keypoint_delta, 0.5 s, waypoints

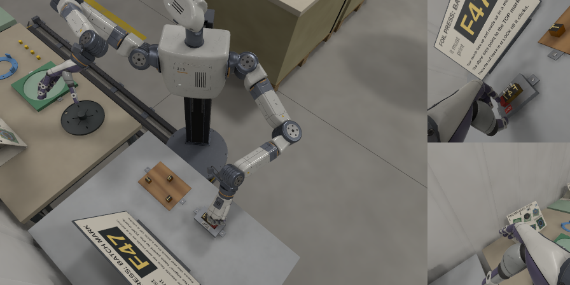R -493 823 640, -10 67 -74, -99 -9 5, 96, tips 15 -12 123, 21 106 124, 4 106 125, -13 107 122, -28 104 102. L 77 1196 339, 21 96 -18, 66 0 75, 21, tips 15 -21 124, 15 -72 126, 6 -43 74, -10 -40 66, -21 -39 60. Base. Camera 1251, 4 86 50, 100 -5 0

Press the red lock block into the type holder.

R500500500 L500519501500500499500500499t500501500i500500500m499500500r500500500l501500499 B500500500
